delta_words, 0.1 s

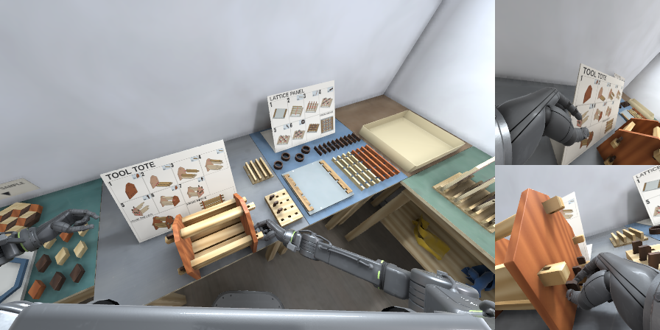R 28 689 225, -87 46 -17, -24 -9 97, 4, tips 15 28 103, 14 53 106, 5 37 54, -8 35 48, -18 35 44. L -477 537 212, 94 32 6, 9 -9 -99, 8, tips 12 -25 105, 13 -53 105, 5 -36 62, -8 -33 56, -18 -33 50. Base. Camera 737, 0 78 63, 100 0 0

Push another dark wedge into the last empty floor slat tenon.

R right 0 open 9t497491501i499502499m500500505r500499503l501499503 L right 0 close 1t500500499i500500500m500500500r500500499l500500500 B500500500
